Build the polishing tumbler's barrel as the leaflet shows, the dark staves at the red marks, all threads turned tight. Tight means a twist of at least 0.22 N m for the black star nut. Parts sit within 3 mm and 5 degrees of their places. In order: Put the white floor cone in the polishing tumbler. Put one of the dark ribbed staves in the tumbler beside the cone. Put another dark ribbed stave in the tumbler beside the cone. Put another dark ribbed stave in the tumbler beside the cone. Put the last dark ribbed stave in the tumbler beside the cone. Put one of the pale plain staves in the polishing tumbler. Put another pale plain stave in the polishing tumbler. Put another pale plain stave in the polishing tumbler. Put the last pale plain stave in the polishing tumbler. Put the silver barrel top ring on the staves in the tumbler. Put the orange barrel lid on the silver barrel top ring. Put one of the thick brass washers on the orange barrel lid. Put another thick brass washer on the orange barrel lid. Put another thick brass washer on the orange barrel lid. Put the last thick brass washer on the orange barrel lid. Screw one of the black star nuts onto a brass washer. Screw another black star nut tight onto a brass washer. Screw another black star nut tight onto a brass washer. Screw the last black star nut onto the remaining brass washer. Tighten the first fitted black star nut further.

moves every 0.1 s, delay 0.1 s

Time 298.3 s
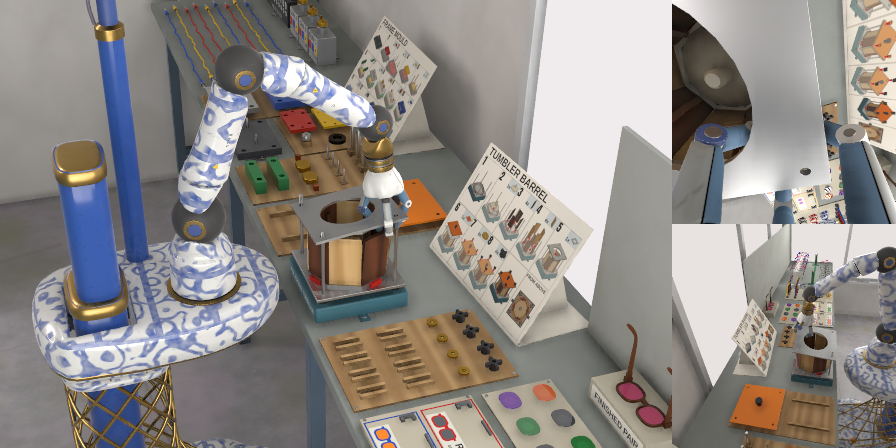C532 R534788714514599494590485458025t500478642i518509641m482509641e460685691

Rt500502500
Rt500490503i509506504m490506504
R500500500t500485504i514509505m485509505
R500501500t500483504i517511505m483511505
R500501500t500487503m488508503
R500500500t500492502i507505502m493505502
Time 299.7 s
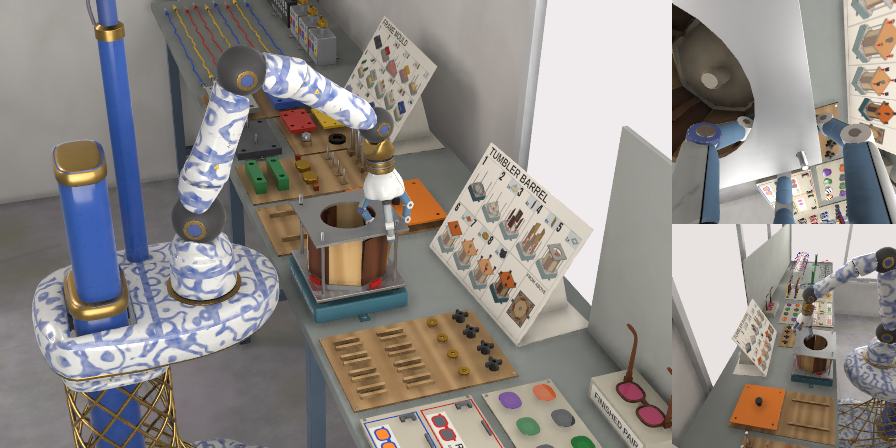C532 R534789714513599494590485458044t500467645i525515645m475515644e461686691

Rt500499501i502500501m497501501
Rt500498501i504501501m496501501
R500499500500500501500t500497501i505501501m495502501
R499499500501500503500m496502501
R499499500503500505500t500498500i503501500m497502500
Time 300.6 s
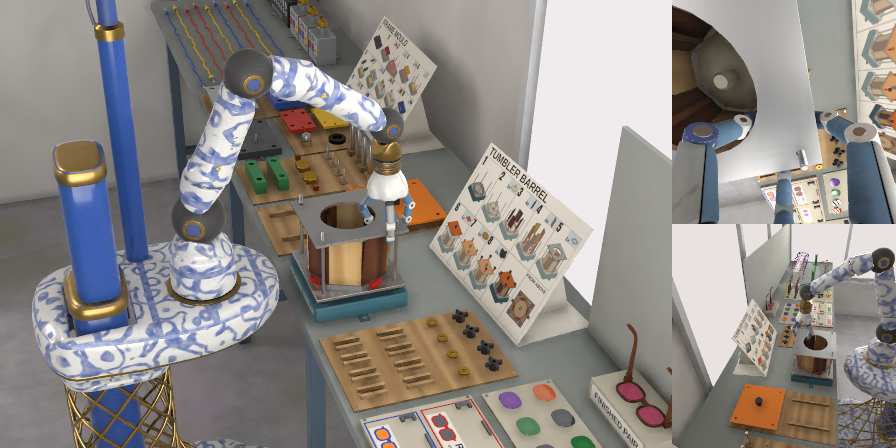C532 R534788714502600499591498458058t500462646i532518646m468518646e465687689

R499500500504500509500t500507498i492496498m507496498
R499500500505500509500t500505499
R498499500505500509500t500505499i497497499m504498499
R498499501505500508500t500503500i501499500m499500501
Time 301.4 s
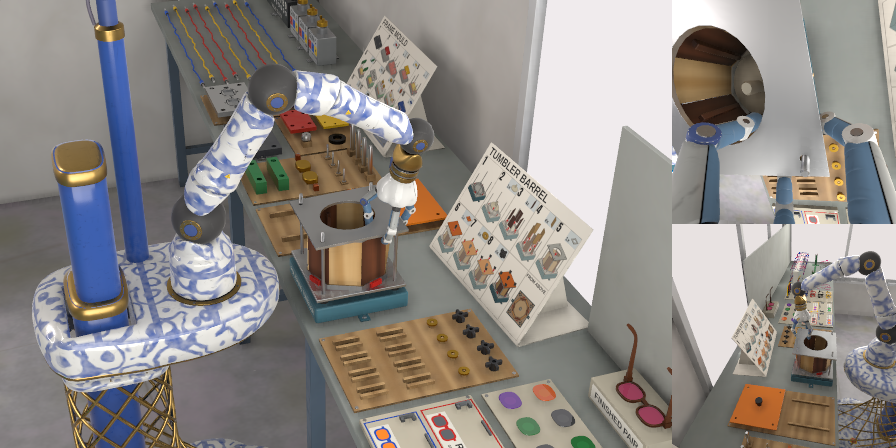C532 R532788715475596512587528459052t500465646i529517646m471517646e477693685

R497500501504500507500i501500500
R497500501503500505500t500498501i502501501m497502501
hold
Ri502501500m497501500
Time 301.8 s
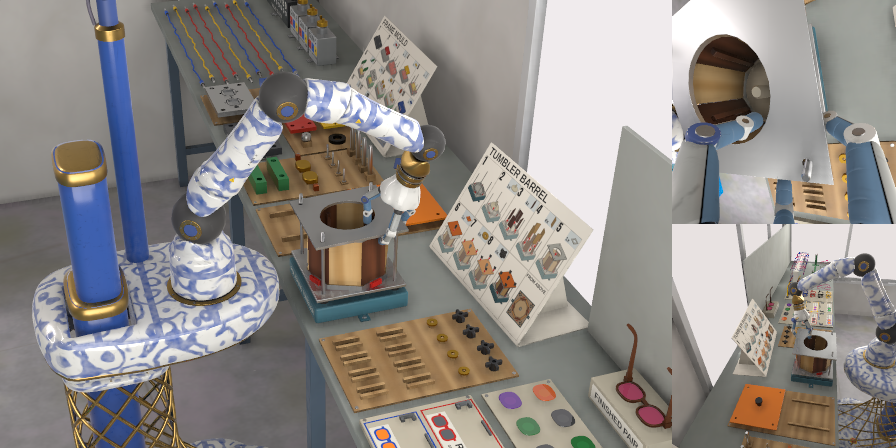C532 R530788716465592517584539461056t500464646i531518646m470518646e482696683

Rm499500500
hold
Ri500499500m501500500
Ri499499500
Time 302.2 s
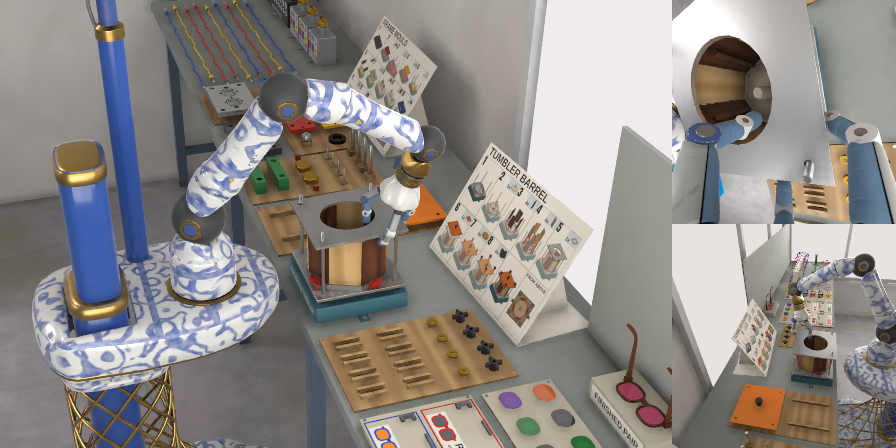C532 R530788716465592517584539461059t500463647i533520647m467519647e482696683

hold
hold
R499501500501500502500
R499502500501500504500i499499500
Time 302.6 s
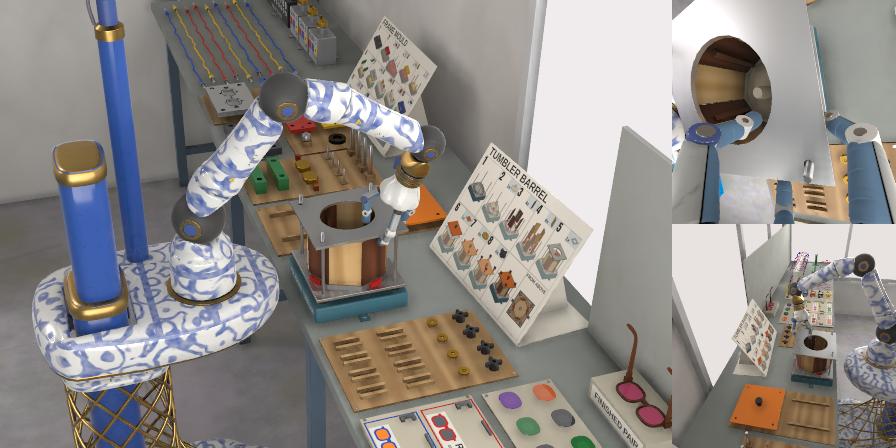C532 R530788716465592517584539461059t500463647i533519647m468519647e482696683

R498503501502500505500
R497504501502500505500
R497503500502500504500
R498502500502500503500
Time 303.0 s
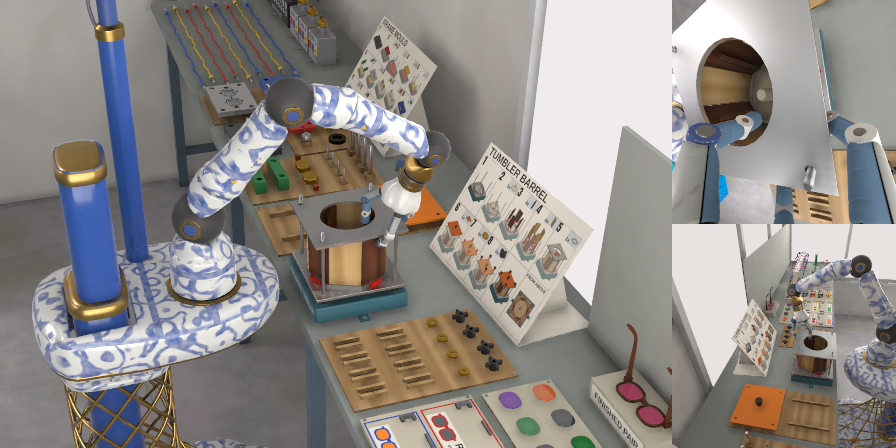C532 R529789716459589519581545462058t500463647i532519647m468519647e485698682

Rm500499500
R499500500
Ri498497500
hold
hold
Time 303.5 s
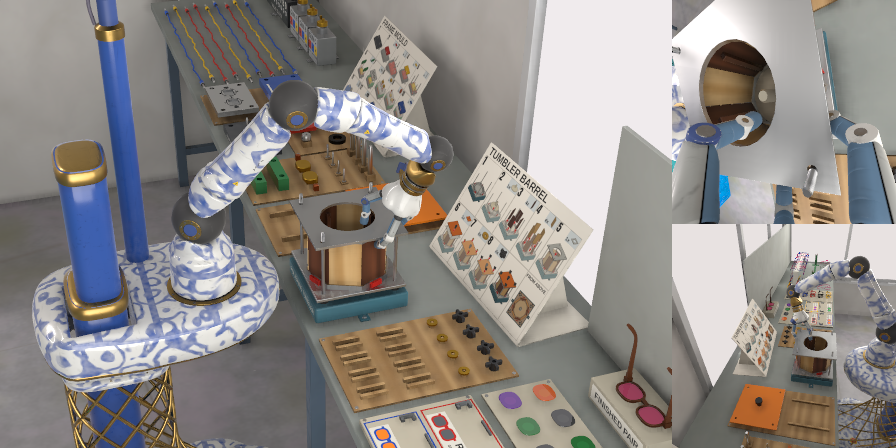C532 R529790716456588521579548463059t500463647i533520647m468519647e486699682

R501499499501500501500t500494500i503499500m495502500
R504499497502500503500i504500500m494503500
R507498496502500503500i504500499
R509496495501500503500i502501500m498501500
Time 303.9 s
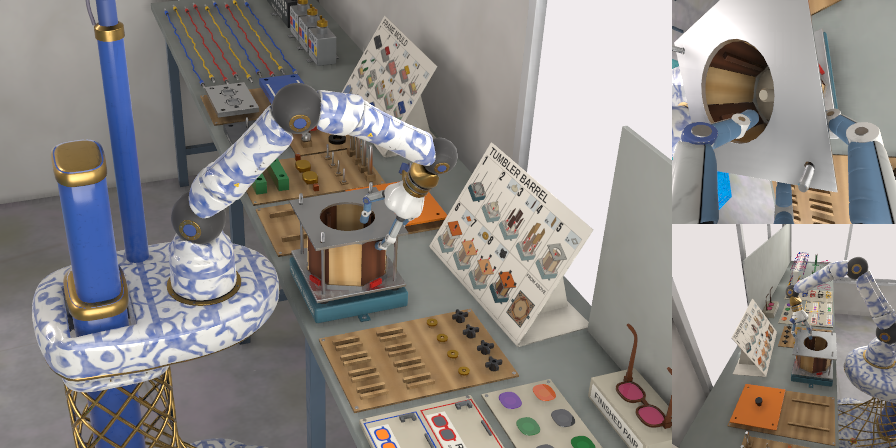C532 R530790716454586522578551464067t500458647i536519647m464521647e488700681

R511492494501500502500i501502500
R513489493
R513484493499500498500i500501500
R512480494497500494500
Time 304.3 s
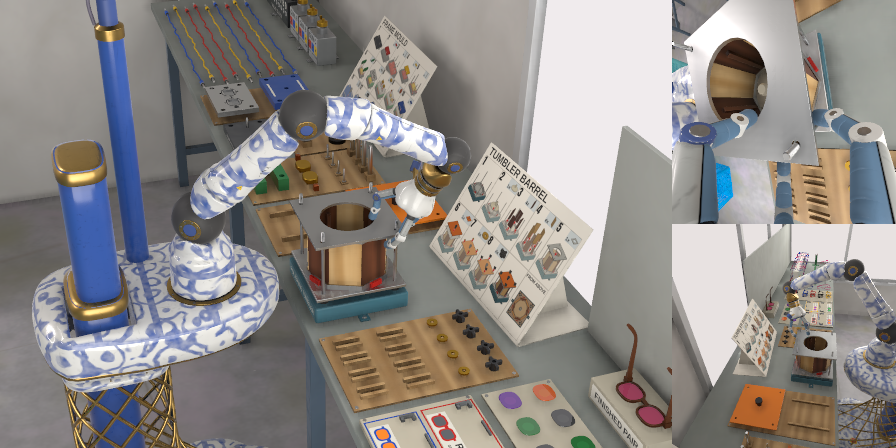C532 R535786713452585523577553464069t500457647i537521647m463521647e491703680

R506476497495500491500
R501474500494500489500
R499480501495500491500
R498488500497500495500
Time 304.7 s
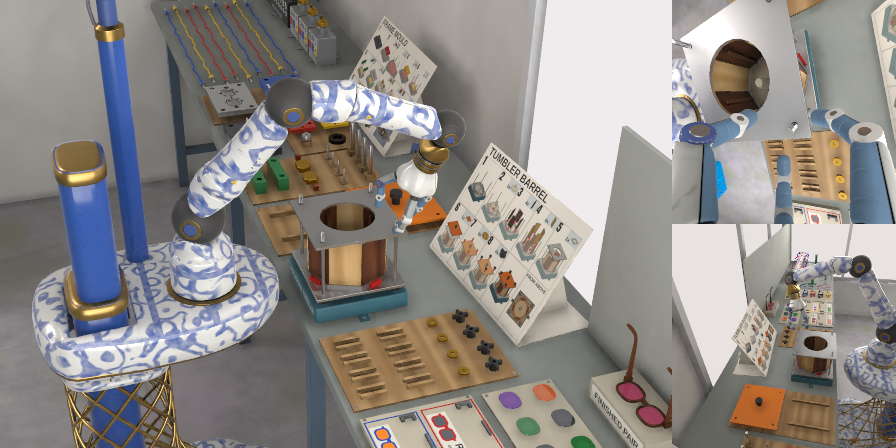C532 R538775712465592517583539461069t500457647i537521647m463521647e485698682

R500494500
R500498500500500499500
hold
hold
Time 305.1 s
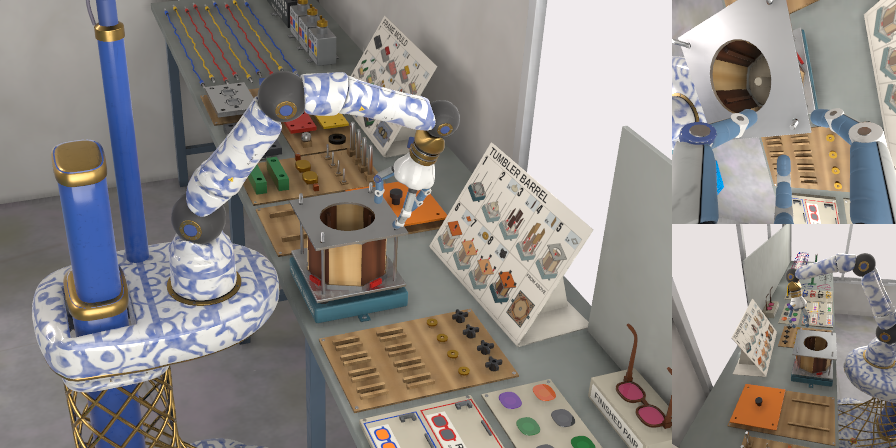C532 R538773712468593516585536460069t500457647i537521647m463521647e481695683

R500494501t500503500i497499500m503499500
R500488504499500500500t500505500i495497500m505498500
R500487514498503499500t500506500
R501492525497506499500t500506500i495497500m505497500
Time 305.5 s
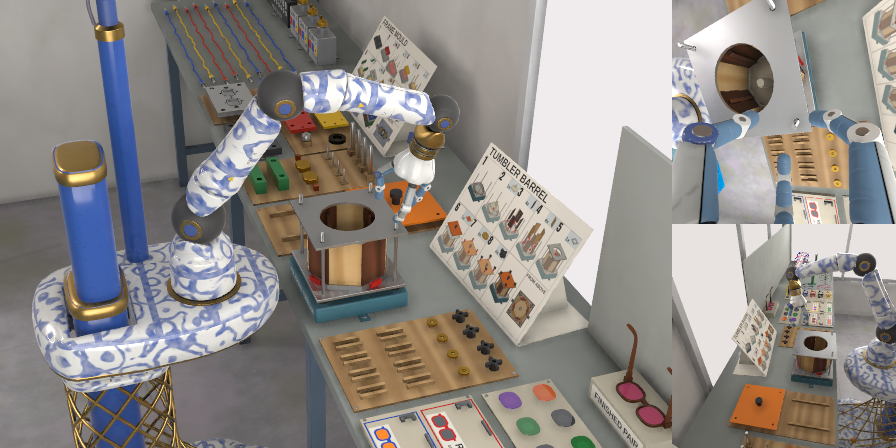C532 R538770713468594515584535459063t500461647i534520647m466520647e481695684

R502503539496509498500t500502500i499499500m502499500
R503513550495512497500t500506498i493496498m507496498
R503518556495514496500t500501500i498499500m502499500
R503519559495515495500t500504499i495497499m504497499
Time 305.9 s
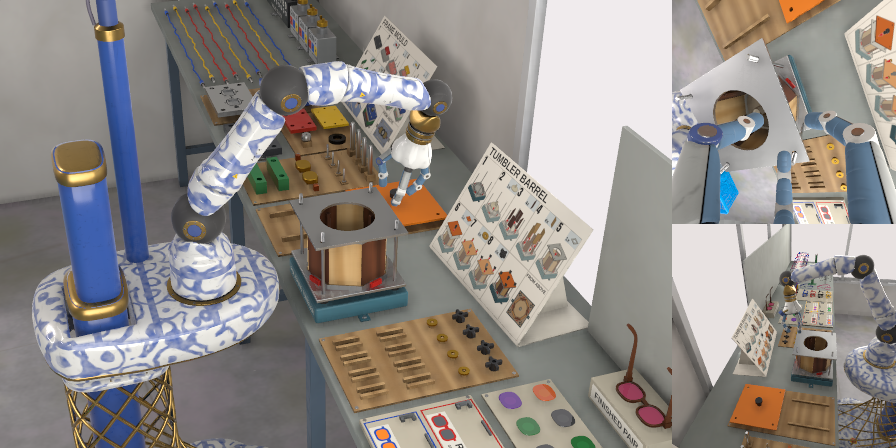C532 R538773732474596513578529444051t500467646i529517646m471517646e482695691

R503519559495515495500t500499501i501501501m499500501
R503520560495515495500
R503520560496515495500e511515530
R503520560497515494500
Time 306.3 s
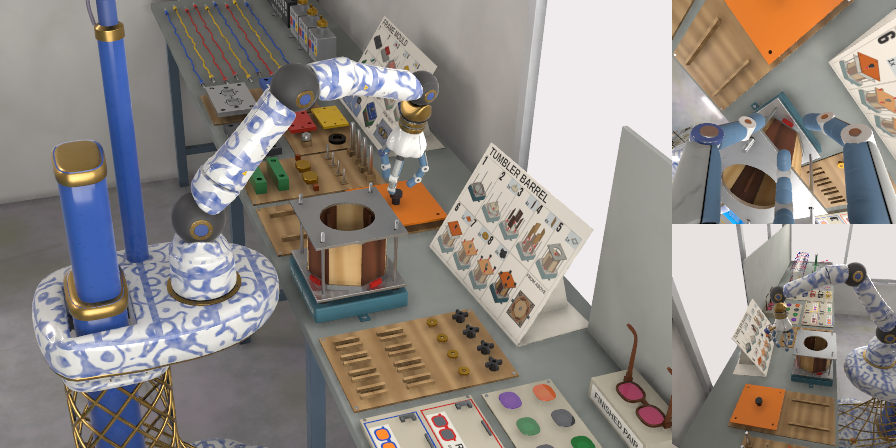C532 R539782758483598509565518426051t500466647i529517647m471517647e485700704

R504520560497515494500
R503520560497515494500
R503520560497515494500
R504521560498515494500
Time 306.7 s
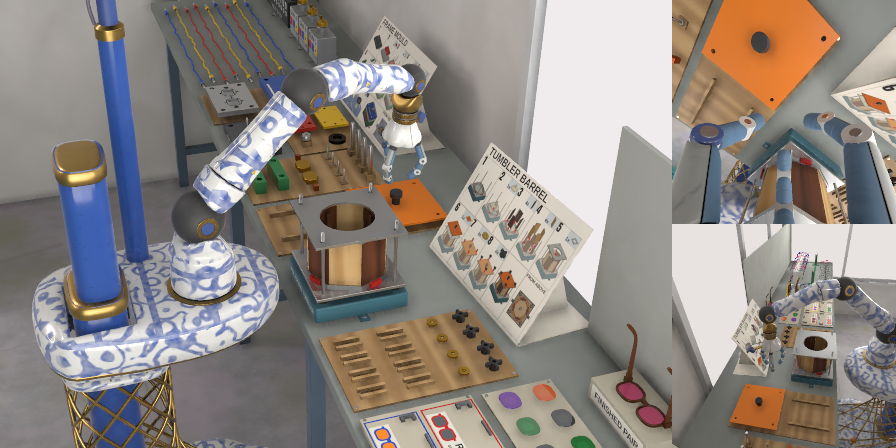C532 R540790785493600506547509412051t500466647i529517647m471517647e489710721

R504524557498515494500
R503528552499514494500
R502534538500510495500
R502537523500505497500
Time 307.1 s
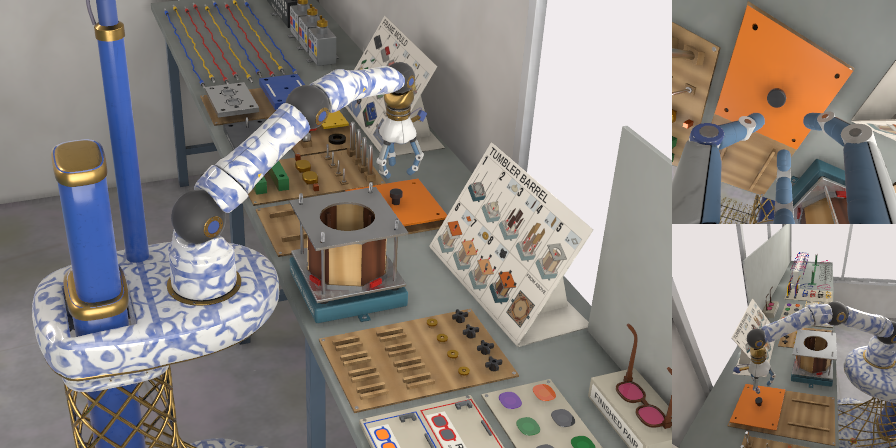C532 R541802808502600504528503404052t500466647i529517647m471517647e489728741

R502529510500502499500
R501519503
R501509500
hold
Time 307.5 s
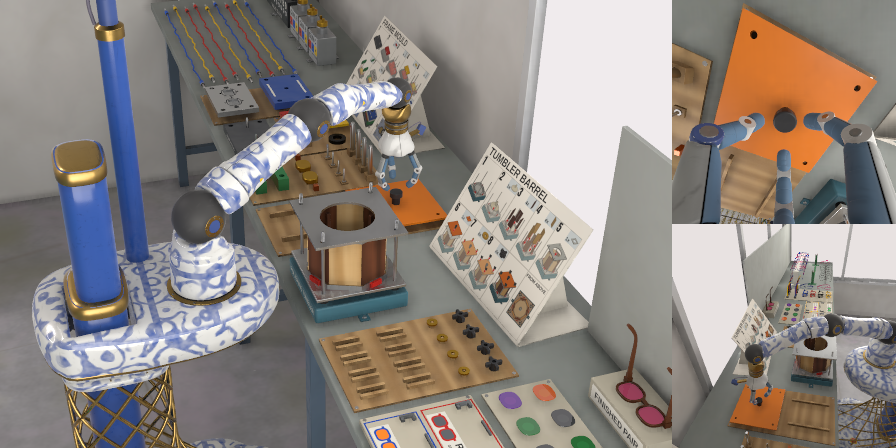C532 R541813812503600503525503403052t500466647i529517647m471517647e490739747

R500500500
hold
hold
hold
R501504499500500499500
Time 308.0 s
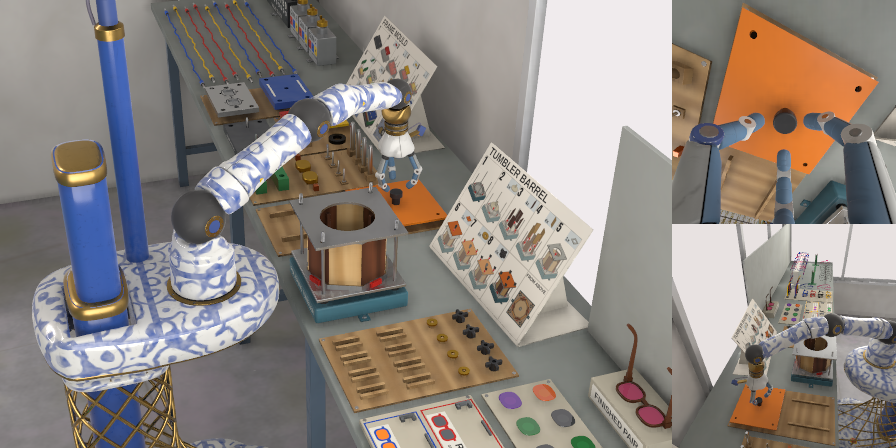C532 R541813813503600504525503403052t500466647i529517647m471517647e490739747

R501508499
R500512500
R500516500500501500500
R500514500
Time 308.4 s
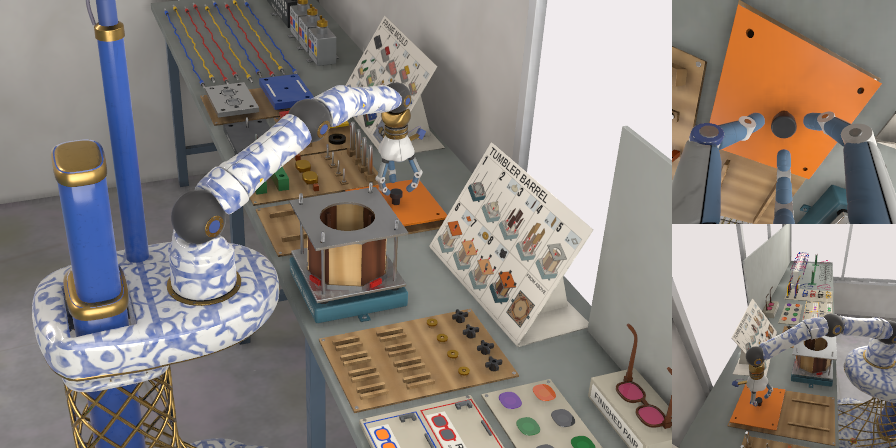C532 R541817812504600504525503403052t500466647i529517647m471517647e490739747

R500509500
R500504500
hold
hold
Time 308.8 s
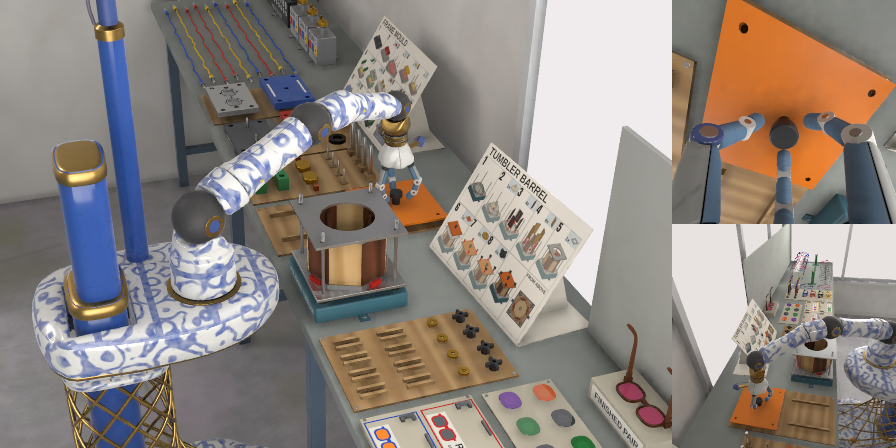C532 R541821812504600504524503403052t500466647i529517647m471517647e490741747

Rt500504500i497498500m503499500
Rt500506500i495497500m505497500
R500500500t500506500
Rt500506500i495497500m505497500
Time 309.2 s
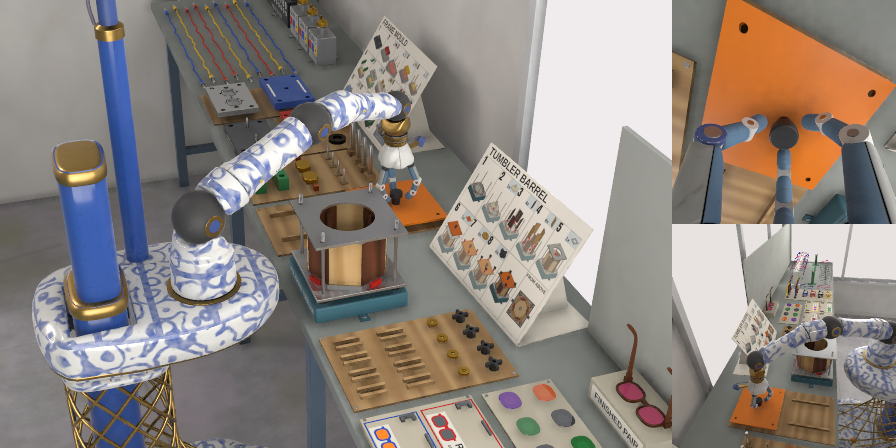C532 R541821812504600504524503403044t500471647i526515647m474515647e490741747

Rt500506500i495497500m505497500
Rt500506500i495497500m505497500
Rt500506500i495497500m505497500
Rt500501500i495497500m505497500
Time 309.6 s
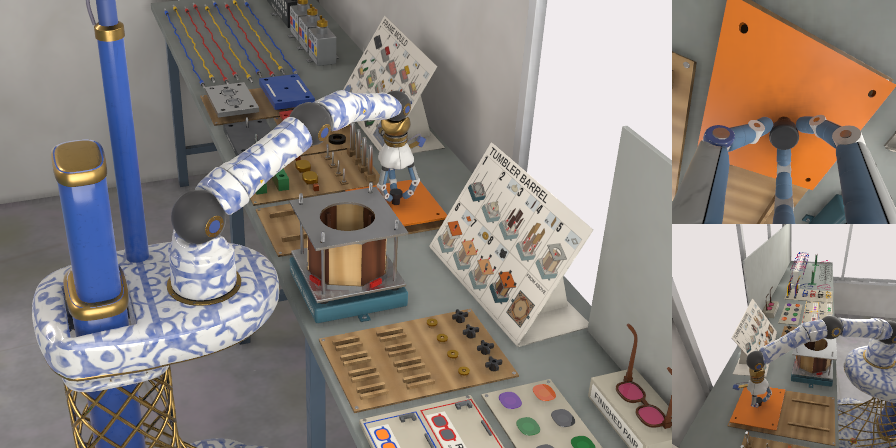C532 R541821813504600504524503403031t500477647i521512647m479512647e490741747

Rt500505498i495497498m505497498
Rt500513494i484491492m516491492
Rt500522489i475486484m525486484
Rt500524487i472484481m528484481
Rt500523488i473484482m527484482
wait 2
R500493500
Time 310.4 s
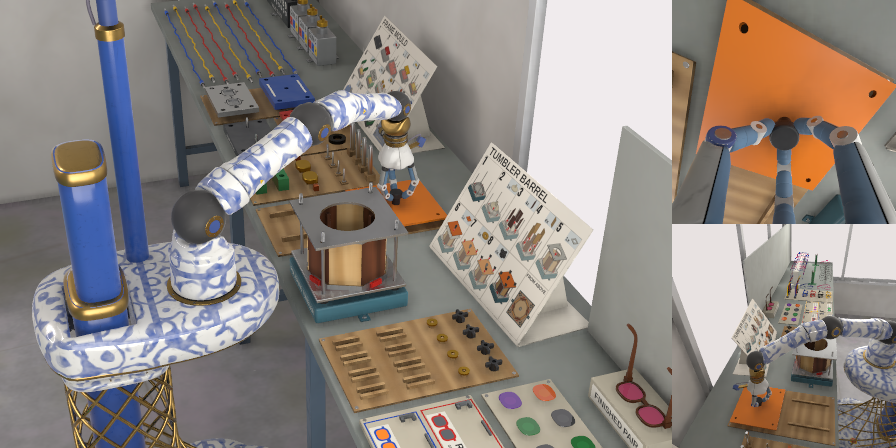C532 R541821813504600504524503403026t500480646i518511646m481511646e490742747

R500488500
R499485500
R499485499
R500490499
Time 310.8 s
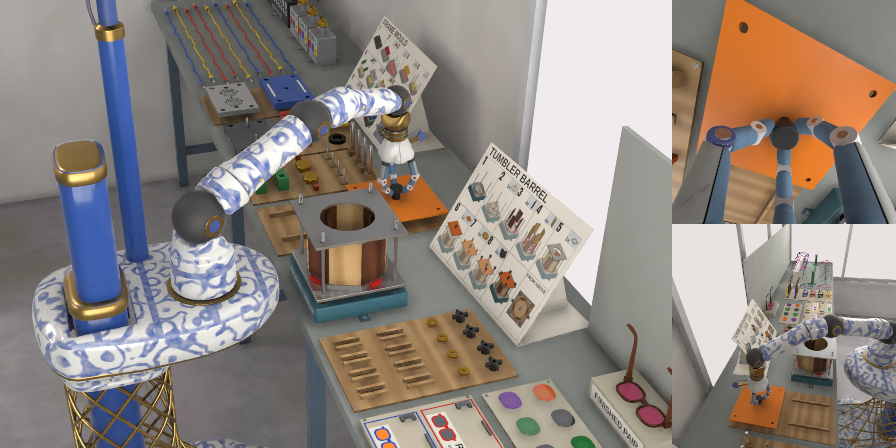C532 R541817813504600504524503403026t500480646i518511646m481511646e490740747

hold
hold
hold
hold
R500492500
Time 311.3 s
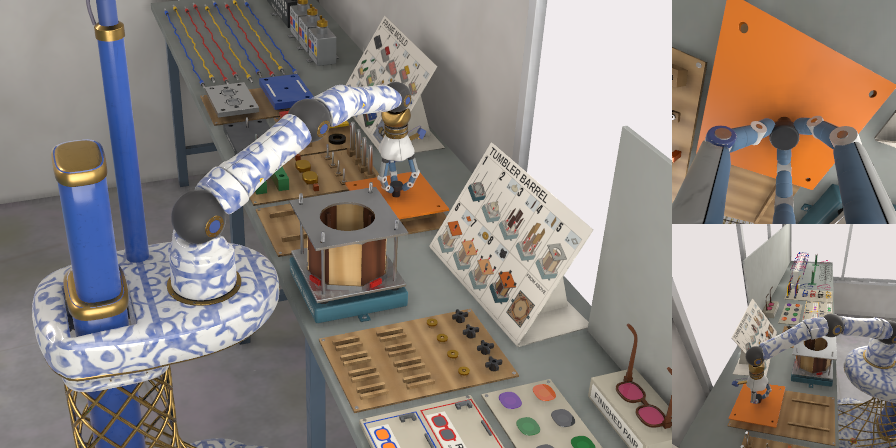C532 R541815812504600504524503403026t500480646i518511646m481511646e490739747

R500484500
R499471500
R499459499
R499452497
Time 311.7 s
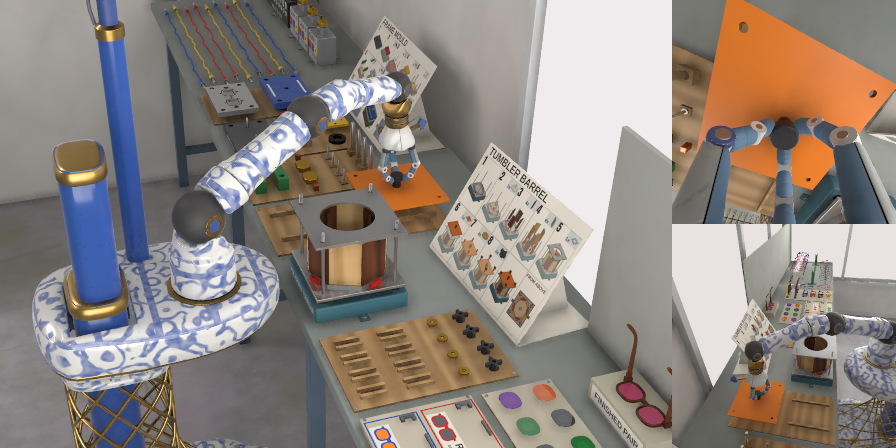C532 R541806813504600504524503403026t500480646i518511646m481511646e489737747

R498448494
R495448488
R492451481
R489457471e490454471
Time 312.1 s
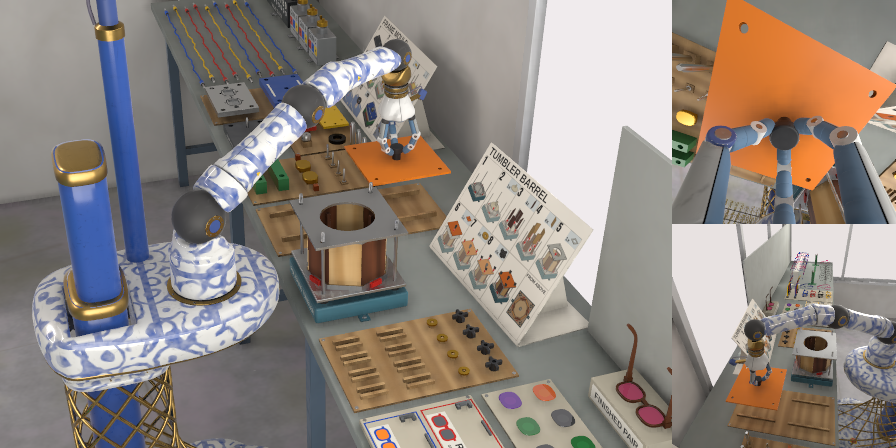C532 R540784809504600504524503403026t500480646i518511646m481511646e487729744

R486462463
R484470457
R482480454
R481486451
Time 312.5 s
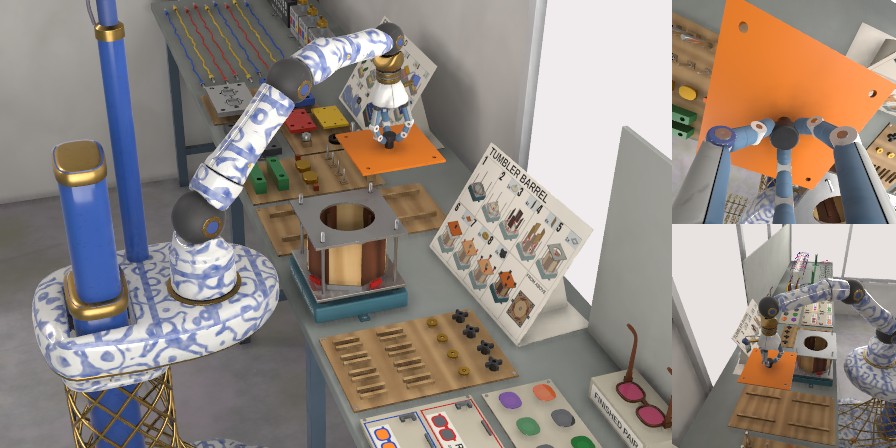C532 R534770792504600504524503403026t500480646i518511646m481511646e481708729

R481489450
R481491450
R482492450
R481492449
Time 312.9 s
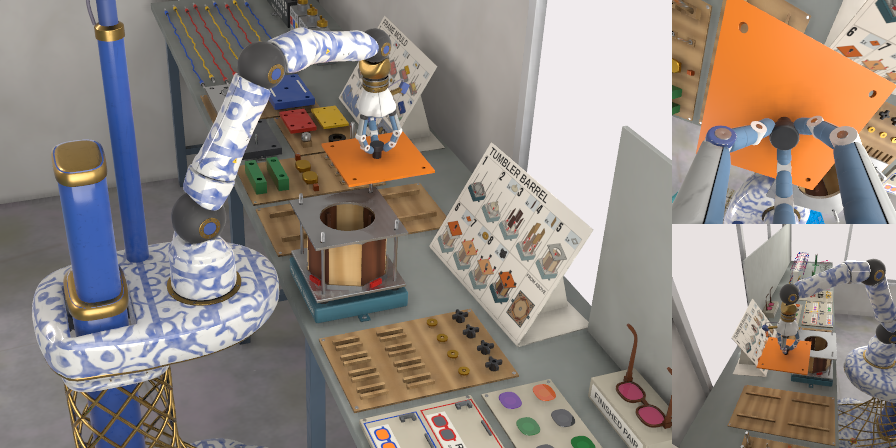C532 R526766770504600504524503403026t500480646i518511646m481511646e468692712

R481492450
R481492450
R482492450499500501500
R482492449
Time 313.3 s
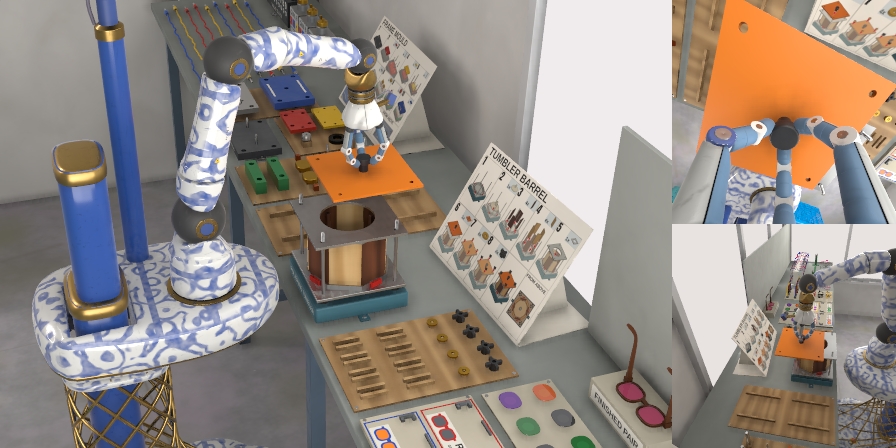C532 R519763747504600504524503403026t500480646i518511646m481511646e454684699

R483494451t500522489i473485482m526483482
R485502459
R489510469
R495514484
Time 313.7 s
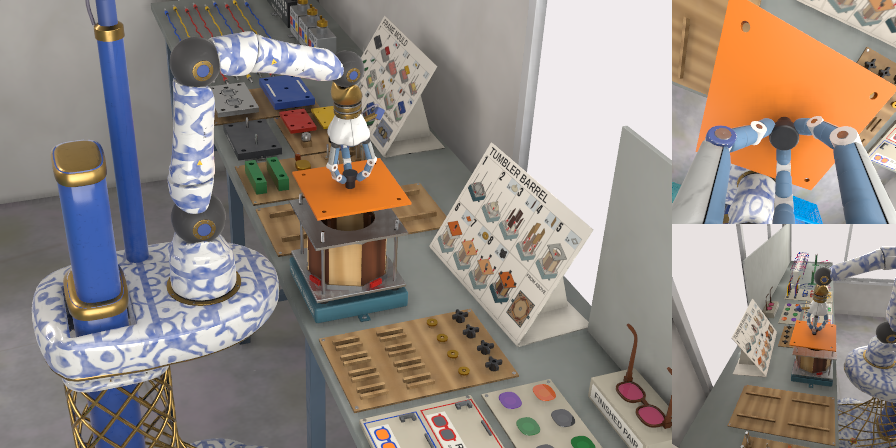C532 R512763728504600504524503403026t500480646i518511646m481510646e440682691

R499513494
R500508499
hold
hold
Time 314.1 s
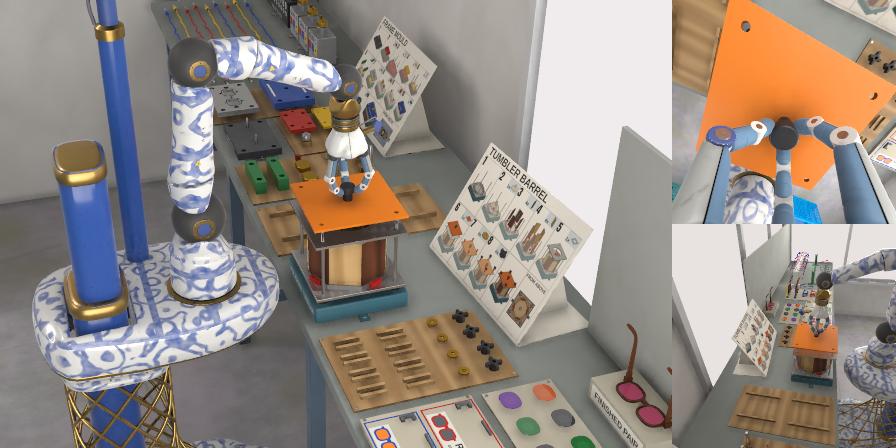C532 R511768725504600504524503403026t500480646i518511646m481510646e438682690

R500499500
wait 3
R500500499500499500500
R501502499500499501500
R501503500500499501500
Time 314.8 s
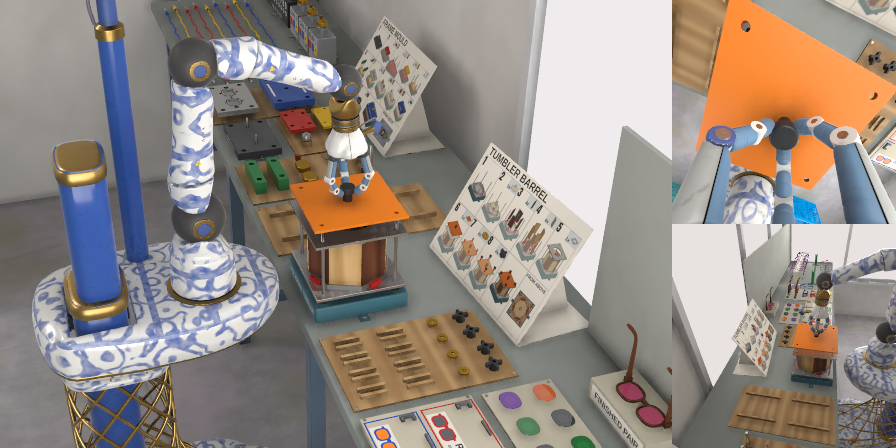C532 R511768725503600503525503403026t500480646i518511646m481510646e439682690

R501502500
R500501500500499500500
hold
hold
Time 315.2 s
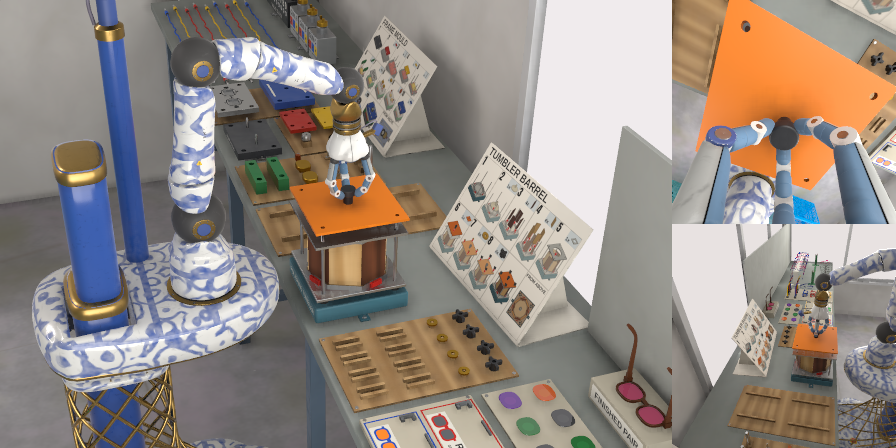C532 R512769725503600503526503403026t500480646i518511646m481510646e440682690

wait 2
R500502500
R500505500
R499506500500499501500
R499507500
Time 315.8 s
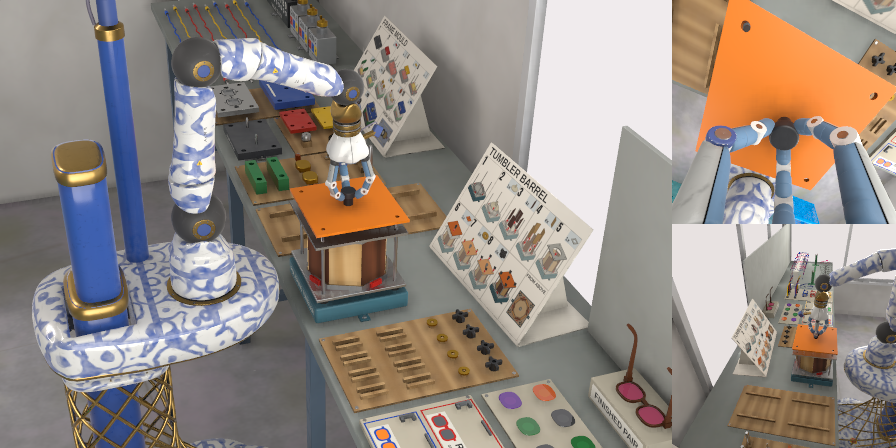C532 R512771725503600503526503403026t500480646i518511646m481510646e440682690

R500509500
R500510500i475484483m528484482
R500508500
R500506500
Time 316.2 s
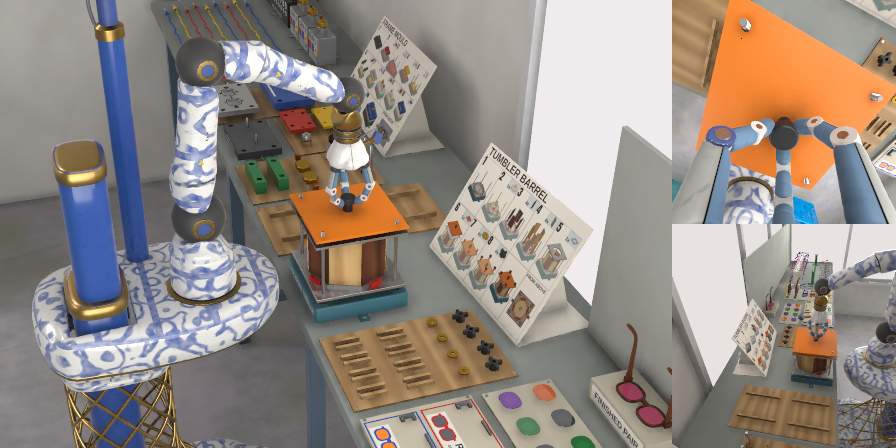C532 R512776725502600503527503404026t500480646i518511646m481510646e443682691

R500503500
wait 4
R500502500t500511495i486492493m515491492
Rt500499500i499500500m501500500
Ri501500500m499500500
Rt500499500i501501500m499501500
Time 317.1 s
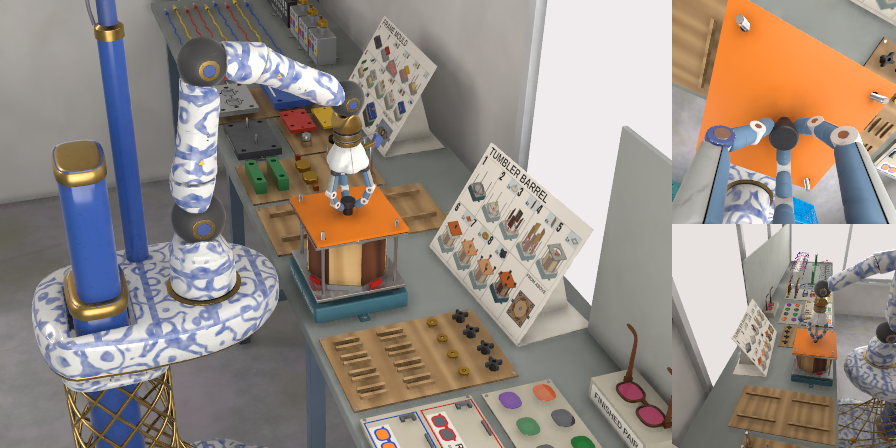C532 R512777725502600504527503404029t500478646i519511646m480511647e443682691

Rt500498500i501501500m499501500
Rt500498500i502501500m498501500
Rt500491500i508504500m493504500
Rt500491500i509505500m492505500
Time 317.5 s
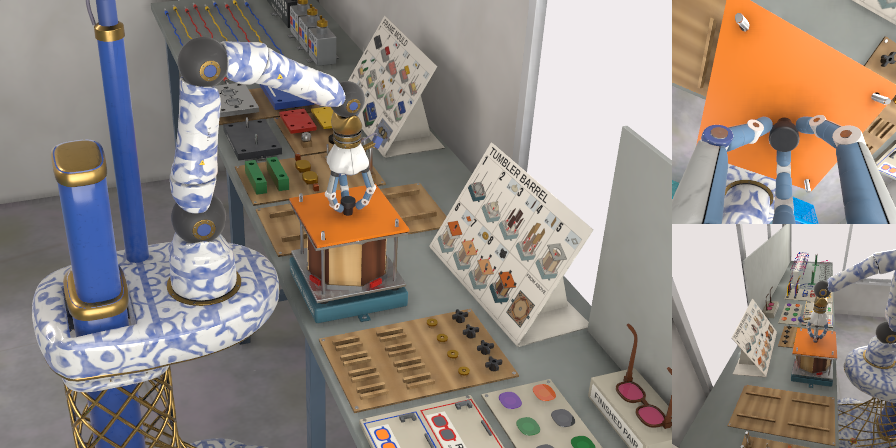C532 R512777725502600503527503404034t500476647i521513646m478513647e443682691

R500500500i506504500m495503500
hold
hold
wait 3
R500498499
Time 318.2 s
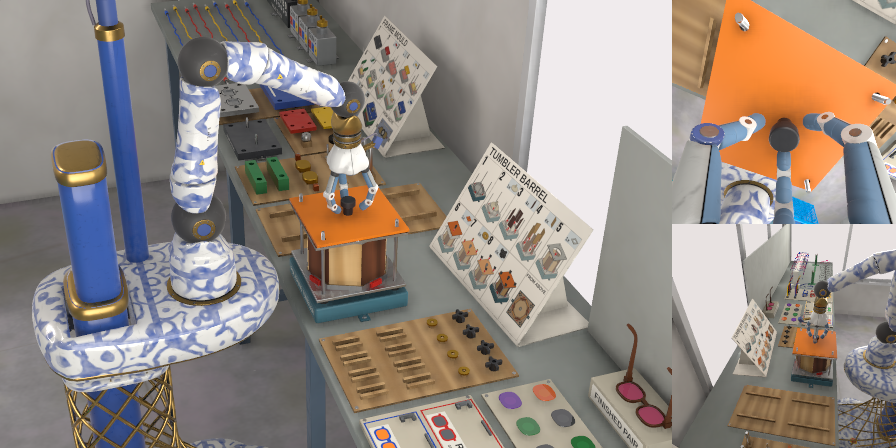C532 R512777725502600503527503404050t500467647i528517647m471516647e443682692

R500497499t500503500i498498500m503499500
Rt500505500i496497500m505497500
Rt500505500
Rt500505500i496498500m505497500
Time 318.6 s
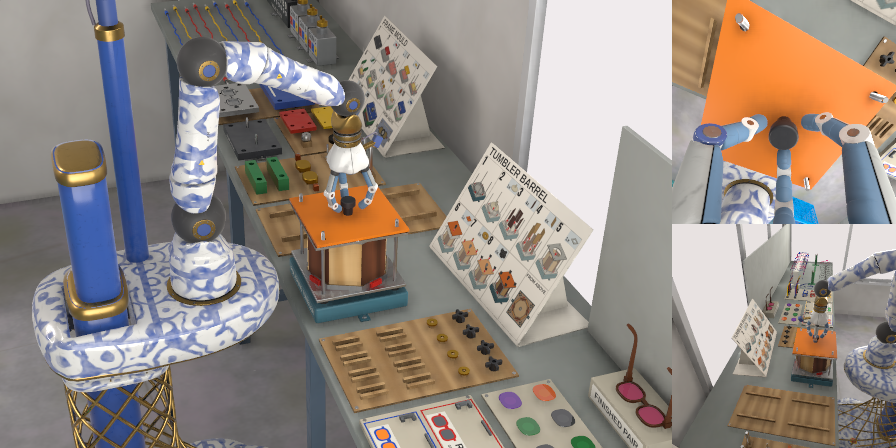C532 R512777725502600503527503404043t500471647i526515647m475515647e443682691

Rt500505500i496498500m505497500
Rt500505500i496498500m505497500
Rt500505500i496497500m505497500
Rt500505500i496497500m501500500
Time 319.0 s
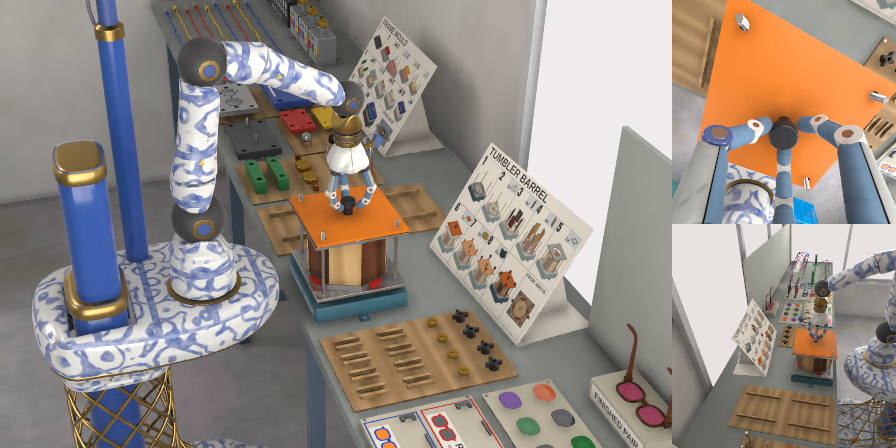C532 R512777725502600503527503404032t500476647i522513647m479512647e443682691

Rt500499500i496497500
Rt500504498i495498498m507496497
Rt500513495i486492493m517490492
Rt500518492i480489489m523487488
R500499500i481489489
R500498499500501500500m521487488
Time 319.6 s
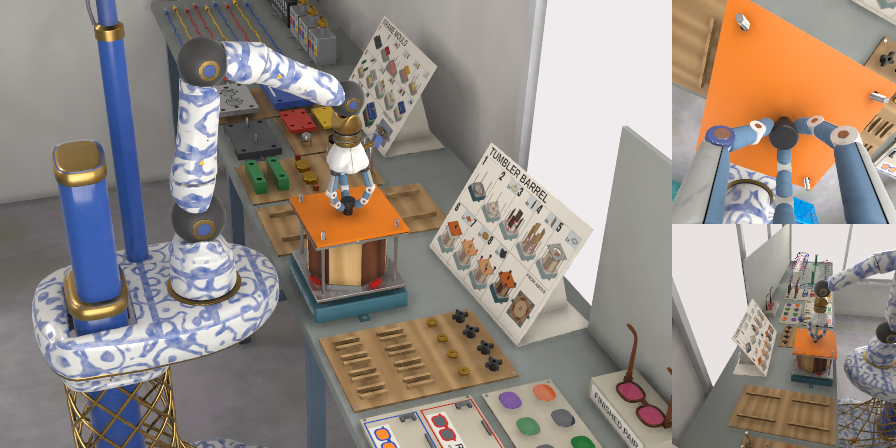C532 R512777725502600503527503404027t500479646i519511646m481511647e443682691

R500497499
R500497500t500518491i479488487m523486486
R500498501500501500500t500520490i476487486m526484484
Rt500522488i474485483m528483481
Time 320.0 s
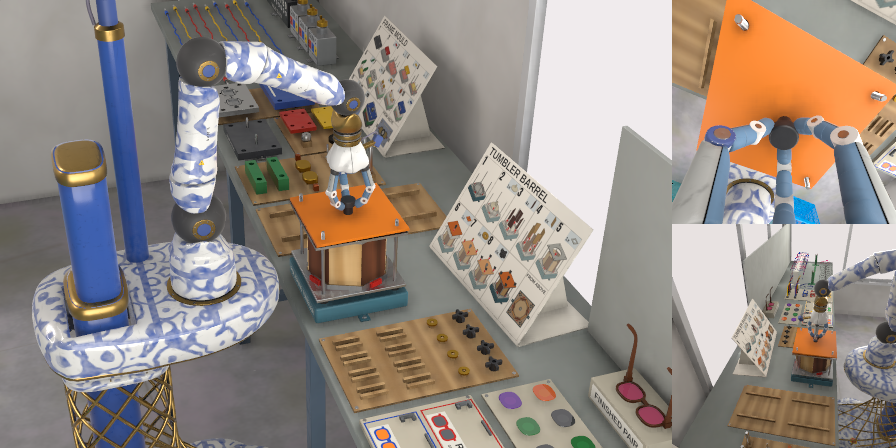C532 R512776725502600503526503403027t500479646i519511646m481511647e442682691

hold
hold
Rt500522489m528482481
R500499499500499501500
R500500499
